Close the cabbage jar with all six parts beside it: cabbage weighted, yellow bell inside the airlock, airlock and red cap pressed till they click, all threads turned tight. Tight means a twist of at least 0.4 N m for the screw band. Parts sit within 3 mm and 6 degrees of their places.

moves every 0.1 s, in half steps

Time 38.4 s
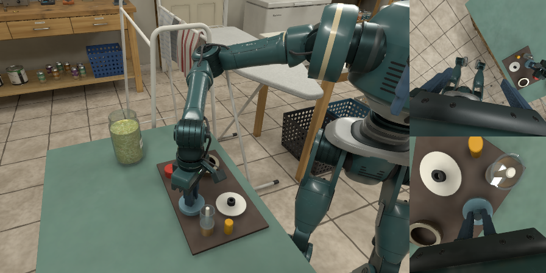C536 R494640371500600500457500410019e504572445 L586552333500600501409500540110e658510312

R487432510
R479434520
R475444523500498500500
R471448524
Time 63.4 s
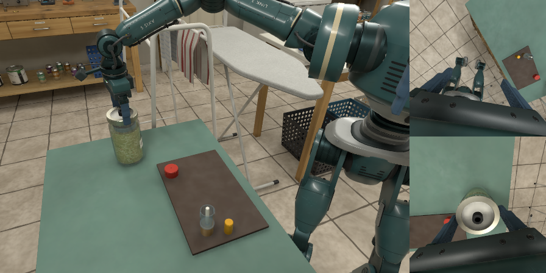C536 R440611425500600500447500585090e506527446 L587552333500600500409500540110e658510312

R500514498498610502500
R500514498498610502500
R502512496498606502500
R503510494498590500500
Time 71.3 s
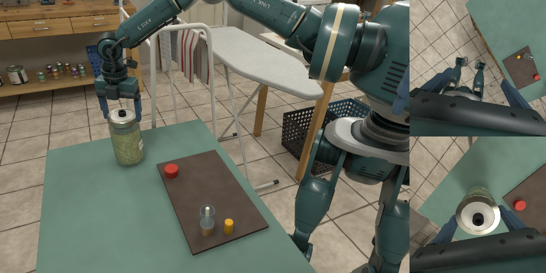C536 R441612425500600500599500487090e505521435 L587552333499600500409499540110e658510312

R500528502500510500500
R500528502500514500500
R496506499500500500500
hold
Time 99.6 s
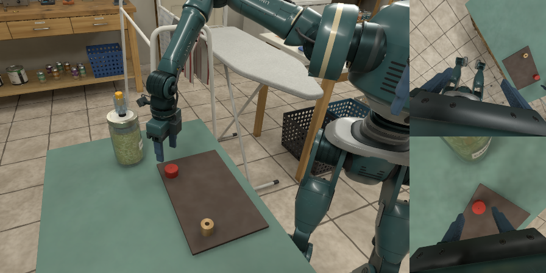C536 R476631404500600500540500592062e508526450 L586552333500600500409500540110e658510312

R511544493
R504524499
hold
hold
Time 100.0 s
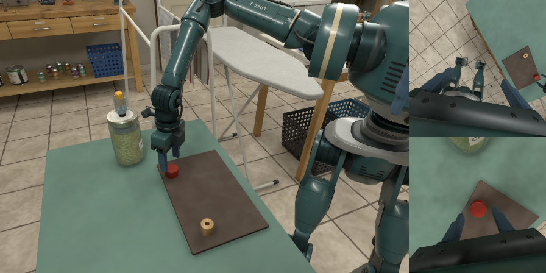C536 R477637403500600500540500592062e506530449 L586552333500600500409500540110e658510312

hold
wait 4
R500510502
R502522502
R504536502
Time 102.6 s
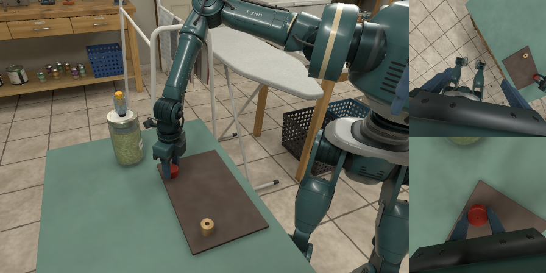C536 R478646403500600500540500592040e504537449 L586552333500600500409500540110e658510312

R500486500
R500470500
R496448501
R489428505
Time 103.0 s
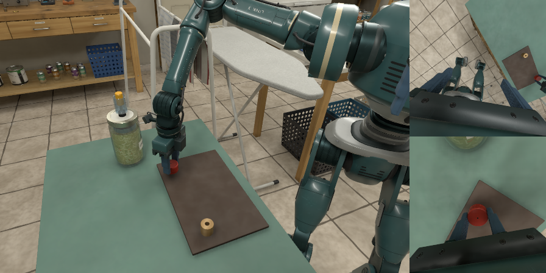C536 R477640404500600500540500592040e505532449 L586552333500600500409500540110e658510312

R481408510
R472394517
R463388520
R459388523
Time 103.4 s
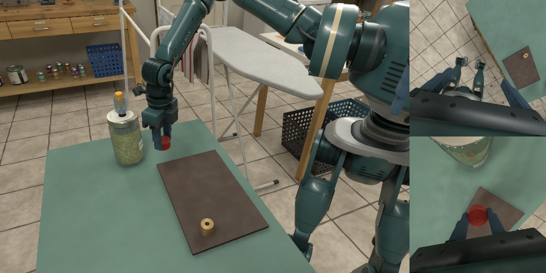C536 R472619407500600500540500592040e512519452 L586552333500600501409500540110e658510312

R455394524
R448396530
R441402533502500500500
R435410538
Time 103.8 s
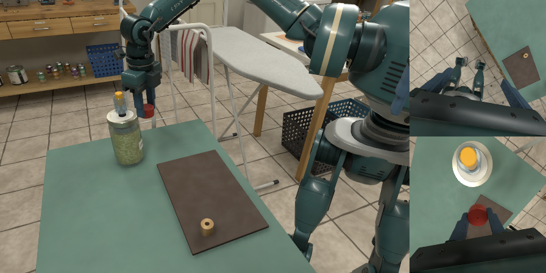C536 R461596413500600500540500592040e516513455 L586552333500600501409500540110e658510312

R426430541
R424452543
R433482538
R448504532
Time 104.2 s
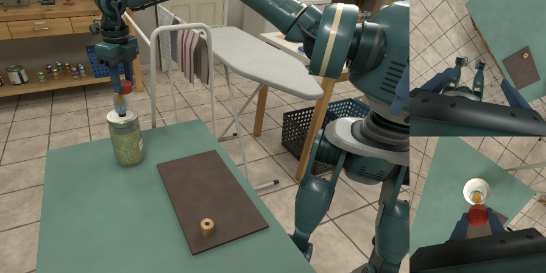C536 R447585421500600500540500592040e512518452 L586552333500600500409500540110e658510312

R467516520
R485516508
hold
R500502500
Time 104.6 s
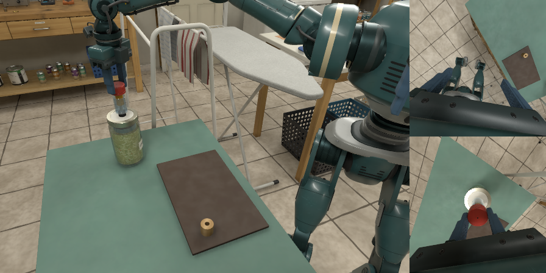C536 R441588424500600500540500592040e510521451 L586552333500600500409500540110e658510312

hold
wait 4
R500508500
R502516500
R502520500
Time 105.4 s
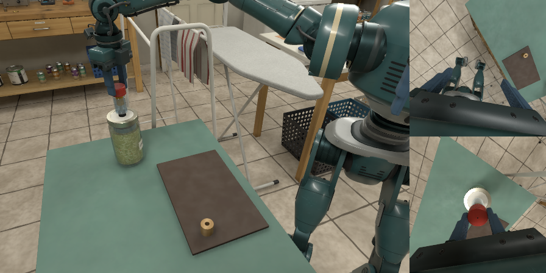C536 R441590424500600500540500592040e510522451 L586552333500600500409500540110e658510312

R500516500
R498510500
R500510500
R500512500
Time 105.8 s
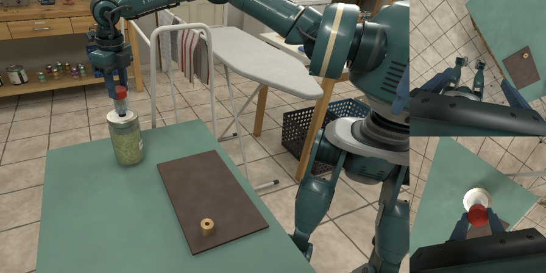C536 R441591424499600500540500592040e510522451 L587552333500600500409499540110e658510312

hold
hold
R498508502
hold
R496506501
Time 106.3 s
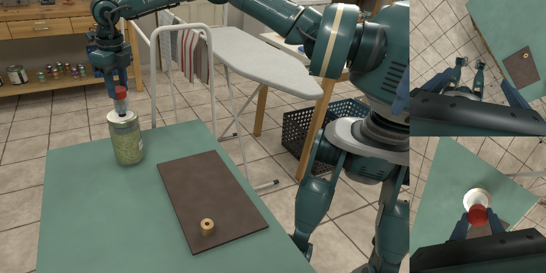C536 R441591424500600500540500592040e510522451 L587552333500600501409499540110e658510312

hold
R496506501
hold
hold
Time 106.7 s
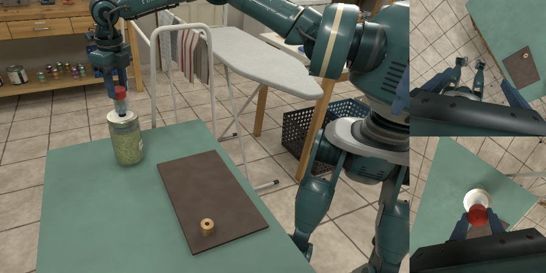C536 R441592424500600500540500592040e509523451 L587552333500600501409500540110e658510312

hold
hold
R500500500
hold
R500504500
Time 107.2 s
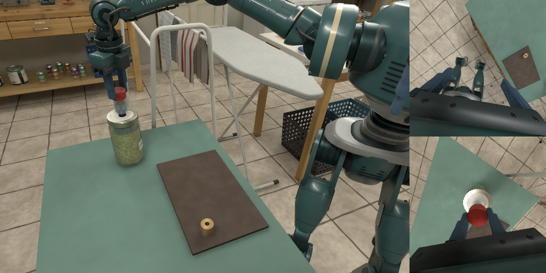C536 R440592424500600500540500592040e509523451 L586552333500600500409500540110e658510312

R500510500
R500514500
R500520500
R500524500
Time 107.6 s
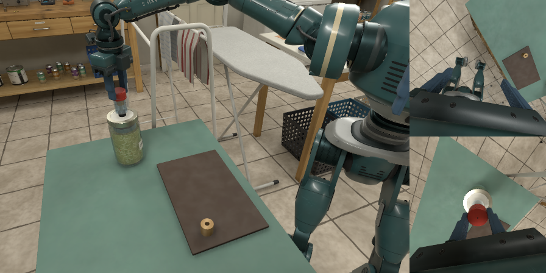C536 R441593424499600500540500592040e509523451 L587552333500600500409499540110e658510312

hold
R500516500
R500506500e501506506
R500502500
hold
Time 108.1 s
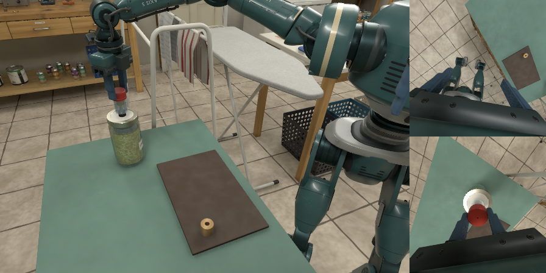C536 R441593424500600500540500592040e509524452 L586552333500600500409500540110e658510312

hold
R500498500
R500496500
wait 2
R500496500500500500515
hold
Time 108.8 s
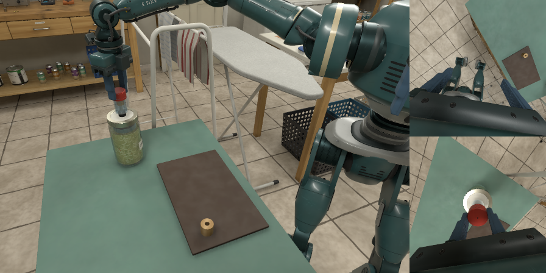C536 R440593424500600500540500592043e509524452 L586552333500600500409500540110e658510312

hold
hold
R500494500
R500482500
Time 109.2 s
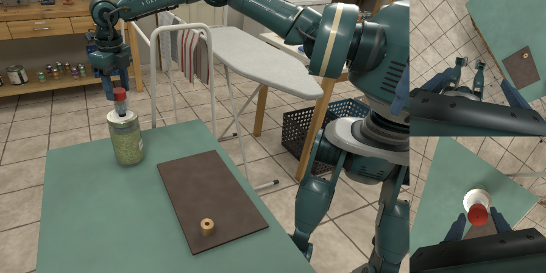C536 R440592424500600500540500592055e509524452 L586552333500600500409500540110e658510312

R504462501500500500524
R508440499
R523430497
R545436496
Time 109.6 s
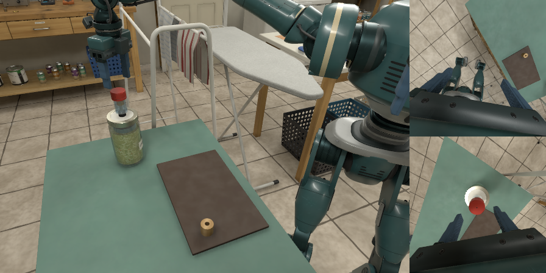C536 R442582424500600500540500592070e512518452 L586552333500600500409500540110e658510312

R561450498
R565466498
R555482497
R536492499
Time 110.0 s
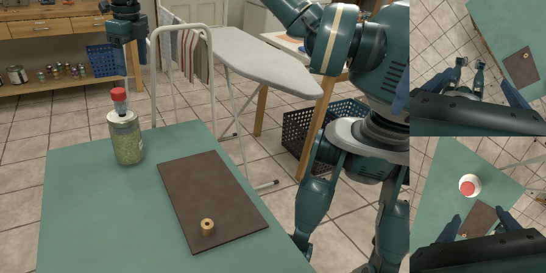C536 R455572424500600500540500592079e522509458 L587552333500600501409500540110e658510312

R520498499
hold
R502500500500500500500
hold
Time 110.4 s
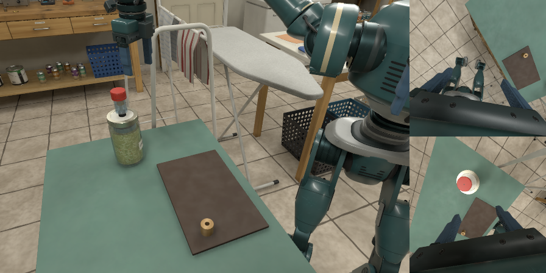C536 R458572424500600500540500592079e523508459 L586552333500600501409500540110e658510312

hold
hold
hold
hold
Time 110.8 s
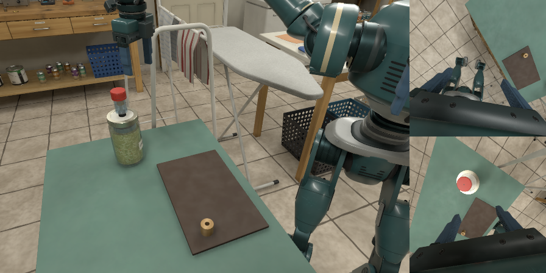C536 R458572424500600500540500592079e523508459 L586552333500600500409500540110e658510312

hold
hold
hold
hold
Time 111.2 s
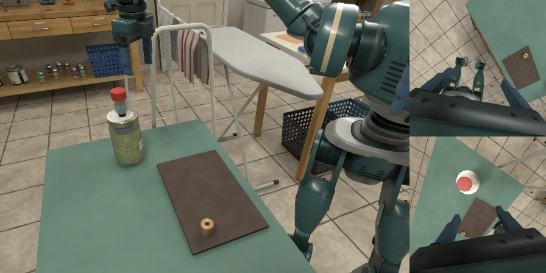C536 R458572424500600500540500592079e523508459 L586552333500600500409500540110e658510312

done
